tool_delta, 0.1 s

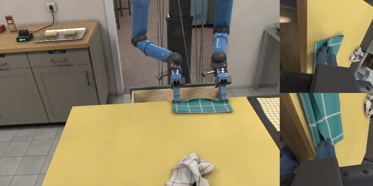R 135 727 1048, -3 64 -77, -3 -77 -64, 3. L 364 728 1034, -3 64 -77, -3 -77 -64, 3. Base. Camera 1547, -4 54 84, 100 7 0

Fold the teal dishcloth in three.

R501495495500501499499 L501492492500501499499 B500500500
